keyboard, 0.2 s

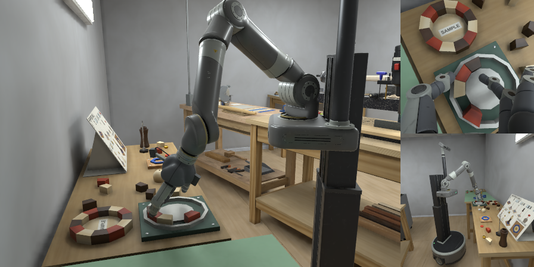R -129 411 866, -47 86 19, 31 -4 95, 54, tips 0 -40 176, 30 122 160, 0 37 178, -30 123 159. Base. Camera 1366, 0 22 98, 100 2 0

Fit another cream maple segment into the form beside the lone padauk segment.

> a33 r8 w36 e2 index 0 1 -1 ring 0 1 -1
